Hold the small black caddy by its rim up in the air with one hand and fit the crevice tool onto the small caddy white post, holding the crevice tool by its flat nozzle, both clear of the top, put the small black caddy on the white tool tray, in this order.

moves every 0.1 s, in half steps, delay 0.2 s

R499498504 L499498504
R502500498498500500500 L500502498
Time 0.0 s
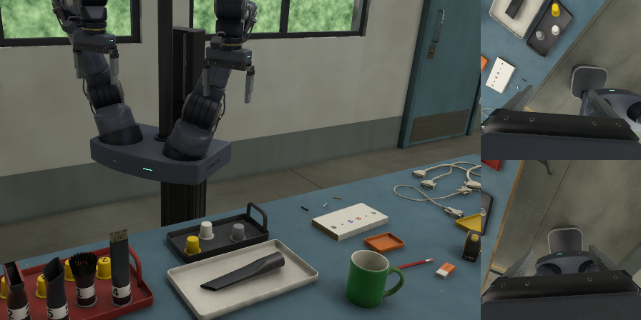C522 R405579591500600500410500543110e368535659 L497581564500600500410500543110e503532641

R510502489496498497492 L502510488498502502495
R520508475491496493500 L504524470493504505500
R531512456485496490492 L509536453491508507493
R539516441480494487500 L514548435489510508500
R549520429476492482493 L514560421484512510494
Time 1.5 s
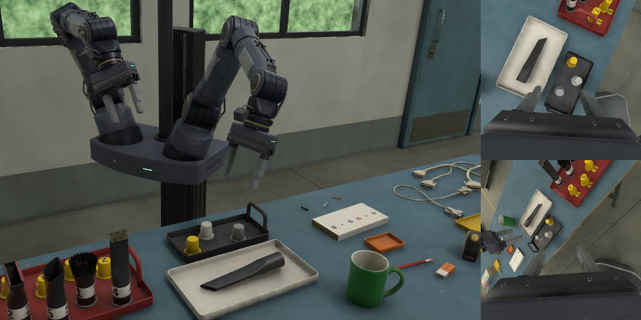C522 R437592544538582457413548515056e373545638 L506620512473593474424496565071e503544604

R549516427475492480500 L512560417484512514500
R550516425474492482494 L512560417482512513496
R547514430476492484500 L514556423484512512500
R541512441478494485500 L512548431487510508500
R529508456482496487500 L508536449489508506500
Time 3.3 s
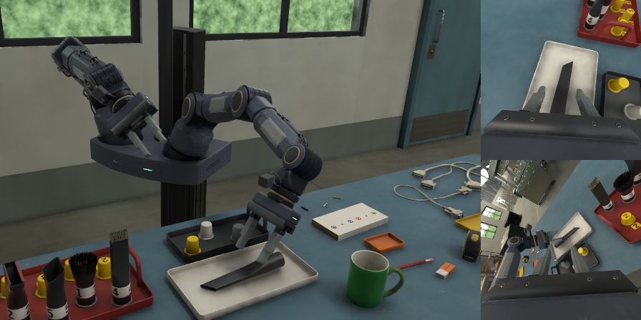C522 R458599514561551440428568485039e380567616 L513645478453580462437500577061e513586574

hold
hold
hold
L496506501
L490516499
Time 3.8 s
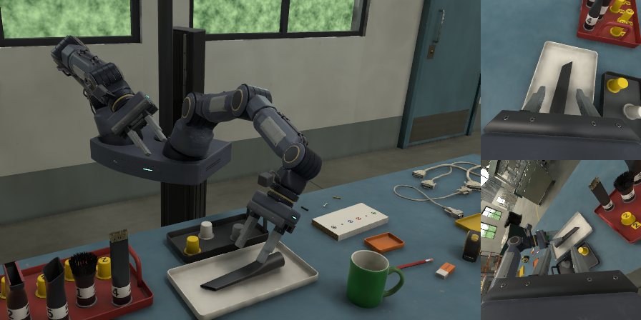C522 R458599515561551440428568485039e380567617 L513645479453580462437500577061e513585574

L484528496
L483536493498500500495
L486534496
L492528499500498500492
L496524501
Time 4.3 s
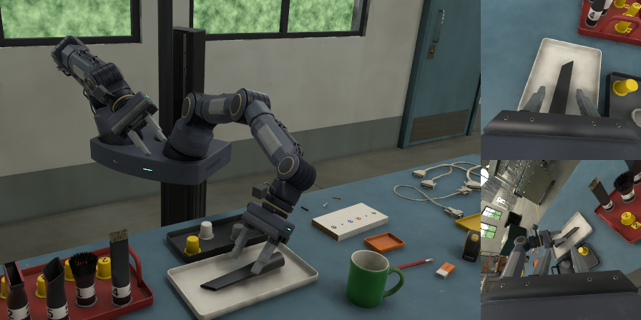C522 R458599515561551440428568485039e380567617 L510652477453580462437500577061e513588573

L498520502
L500514502
L499506504
L499502504
hold
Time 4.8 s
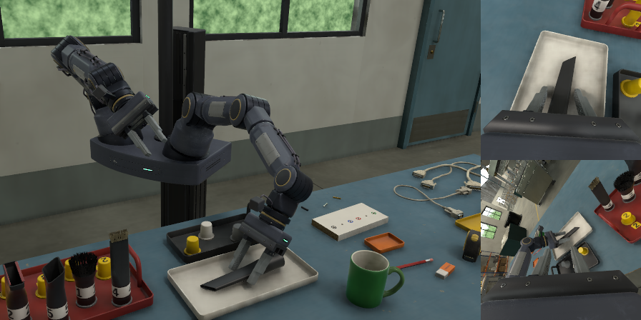C522 R458599515561551440428568485039e380567617 L509658476454580462436500577053e512591572

hold
L497498504500500500460
L497498504500500500460
L500496502500500500460
L500496502
hold
L497498504498500500461
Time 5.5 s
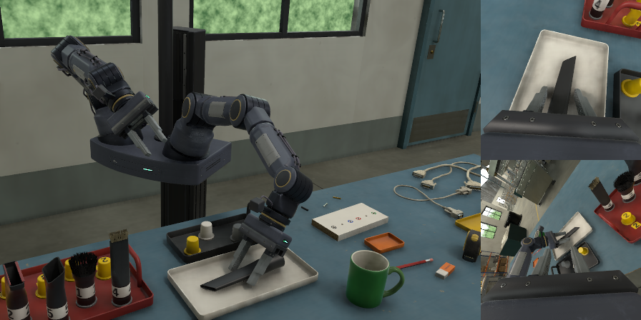C522 R458599515561551440428568485039e380567617 L509658476454580462436500577046e513591572

hold
hold
hold
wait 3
L499490504
L499478504
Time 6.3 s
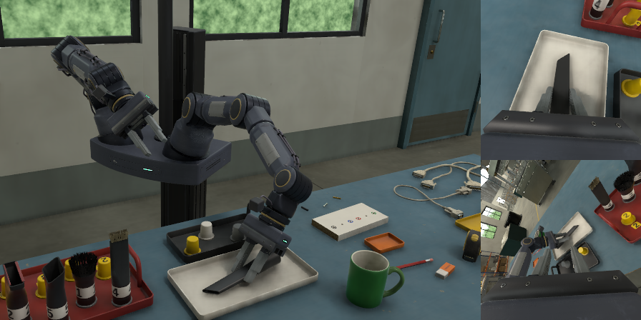C522 R458599515561551440428568485039e380567617 L509658476454580461436500577033e513591572

L497458504500502502500
L491444509499502504500
L481440517495502509500
L470440526491504517500
L458444536488508525500
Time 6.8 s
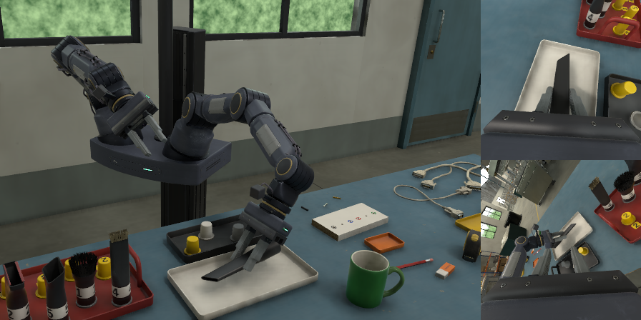C522 R458599515561551440428568485039e380567617 L508649477451578461437499578033e513587573

L449448543485510530500
L446452547485510532500
L446452547485510532500
L448450547485510532500
L448450547485510532500
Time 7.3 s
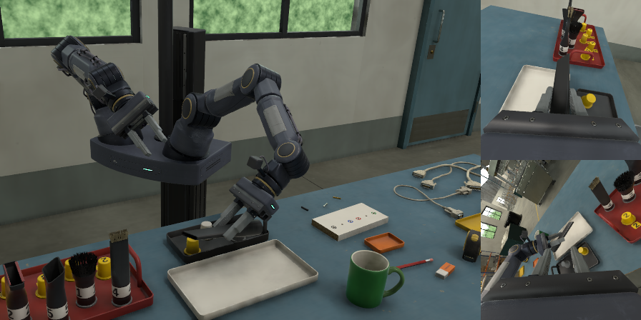C522 R458599515561551440428568485039e380567617 L495635487431558457444494582033e519573584

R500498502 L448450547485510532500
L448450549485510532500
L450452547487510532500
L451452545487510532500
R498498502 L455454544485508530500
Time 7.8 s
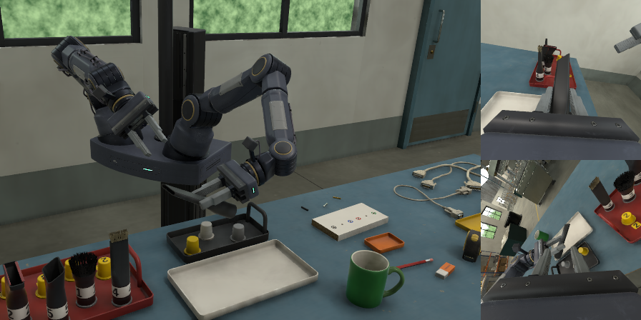C522 R458599515561551440428568485039e380567617 L482624498416532457452491587033e526568593

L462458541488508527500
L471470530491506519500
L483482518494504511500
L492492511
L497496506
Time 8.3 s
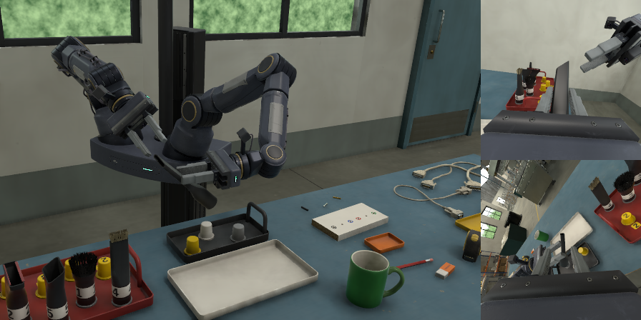C522 R458599515561551440428568485039e380567617 L471612509408503461461490592018e531569598

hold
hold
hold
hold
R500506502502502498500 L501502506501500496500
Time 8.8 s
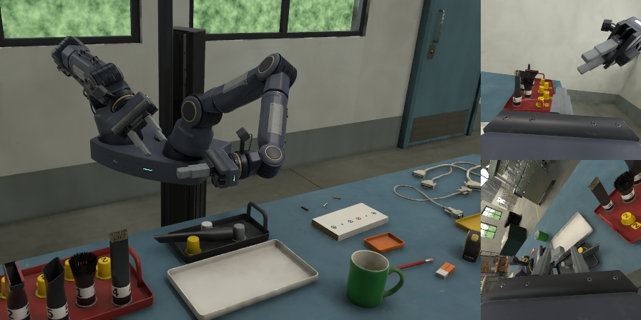C522 R458599514561551440428568485039e380567617 L470612510408502462462490592000e531569598

R500514502505504495500 L504510511503498492510
R500530500508506489500 L511520518504498486506
R499544496512510486503 L515530524507498479507
R499558496517512482500 L520540529510496473500
R501564496517514478500 L523546534511496469500
R499572494520516477500 L527550536511496465505
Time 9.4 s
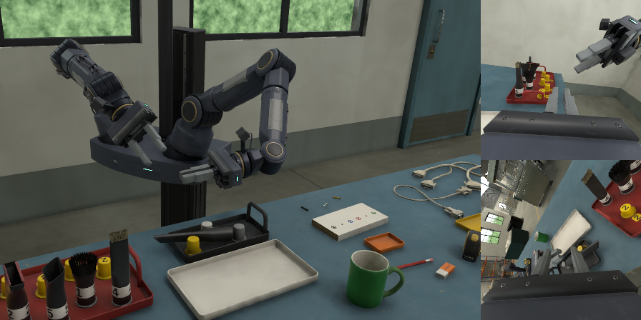C522 R458606514562551440433574494039e379570615 L473617513409513461459491591006e530565601

R499572494519516479500 L527548536511496465500
R501572494519516479500 L529548537513496468500
R501570494522516477500 L529550537513494468504
R499570492522516477500 L529550537511494465500
R499568492519516479500 L529546539511496465500
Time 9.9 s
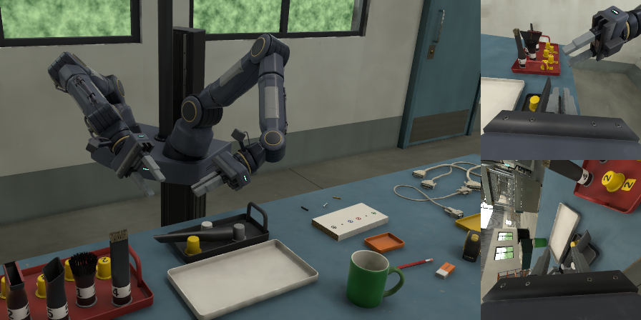C522 R458625511563549440450585517042e378579610 L480630522419544460453494588008e525555606

R501562496515514480500 L525540534510496471500
R501548496513510484500 L520532527510498475500
R498532498510506489500 L515522518507498483500
R498518500505504493500 L508514511503498490503
R500508502503502496500 L503506509
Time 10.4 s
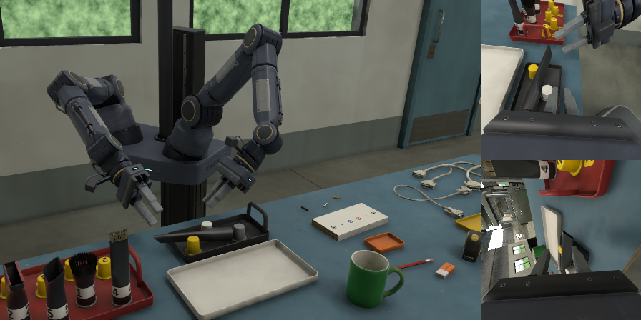C522 R458643509565548441470588538042e378591606 L487643530437568463449499586012e520549610

L499500504500500498500
hold
L500496502
hold
hold
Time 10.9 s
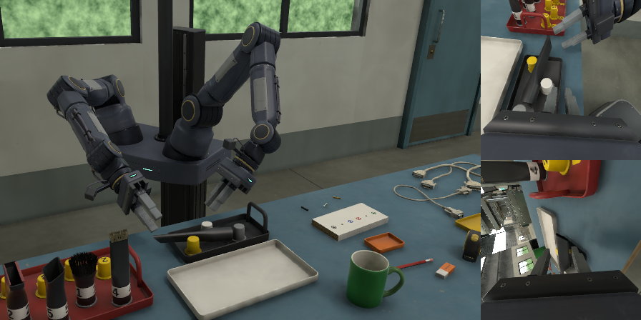C522 R458646508565547441474587541042e378594605 L489645532441572464448500585015e519549610

hold
R502502498 L494506501
R509506493500502500500 L490516499
R518514489 L485528494500502500500
R523516483 L483538493
R521516483 L486536496
R517512484 L492528499
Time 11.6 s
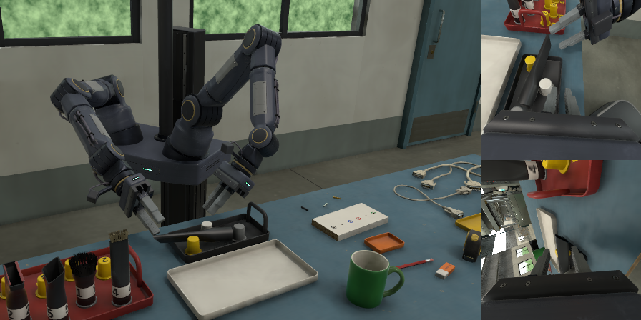C522 R460647507565547440474587541042e382596605 L487648531440572464448500586015e520551608

R516510488 L496524501
R514508490 L500520502500500498494
R509506493 L500514502
R505502497 L500508502
R502500500
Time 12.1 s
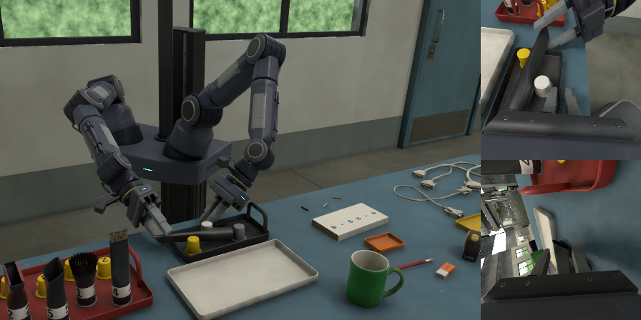C522 R465651502565548441474587541042e391604604 L485656530440572464449500586015e523556603

hold
hold
R497498504500502500460 L498498502500500500492
R497498504500502500460
R499496504500500500460
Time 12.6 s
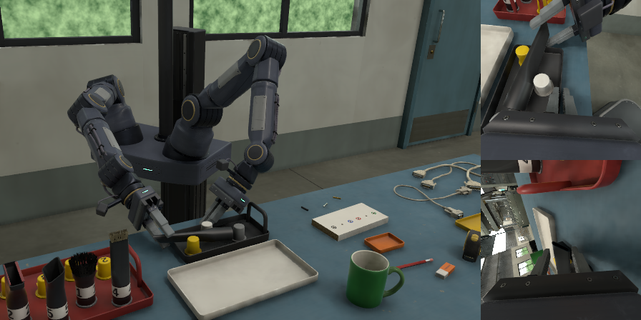C522 R466652501565547440474587541042e393606604 L485658530441572465449500586008e523557602

R500496502
hold
R499498504500500500470
hold
hold
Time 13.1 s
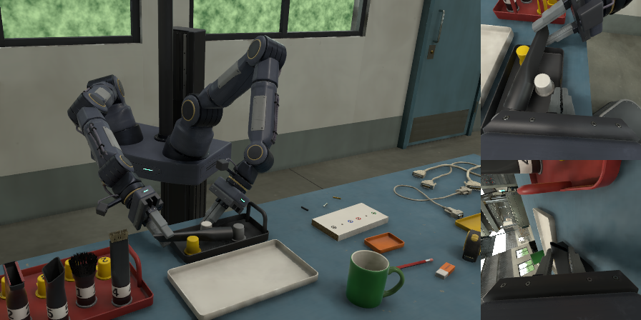C522 R466652501565548440474587541029e393606604 L485658530441572465448500586002e523557602

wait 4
R498490502
R496480501
R492460501
R490444499 L500496502
R488428498 L499486504
